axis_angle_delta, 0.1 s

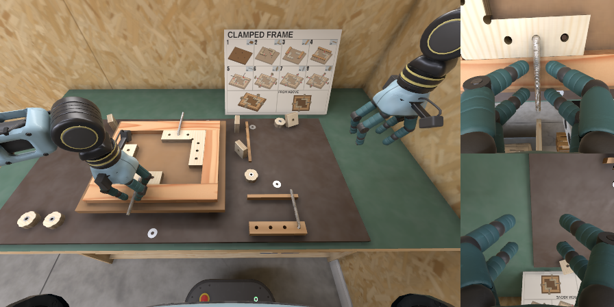R 446 -340 195, 0 0 -100, 0 100 0, 47, tips 19 -31 131, 19 32 131, -19 32 131, -19 -32 131. L 350 242 97, -1 1 -100, -5 -100 -1, 17, tips 19 17 131, 19 -17 131, -19 -17 131, -19 16 131. Base. Head 0 52. Camera 128 0 528, 61 0 -79, 0 -100 0

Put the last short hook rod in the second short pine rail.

right position: -1.7 2.3 -1.4; rotation: 0.98 0.19 0.01 0.1; gripper: 2.8; thumb: 0.0 1.1 0.0; index: 0.0 -1.2 0.0; middle: 0.0 -1.2 0.0; ring: 0.0 1.1 0.0
left position: 0.3 0.4 1.0; rotation: 0.00 0.01 -1.00 5.8; gripper: 1.7; thumb: 0.0 0.0 0.0; index: 0.0 0.0 0.0; middle: 0.0 -0.1 0.0; ring: 0.0 0.0 0.0
base: 0.0 0.0 0.0
head: 0.1 0.0
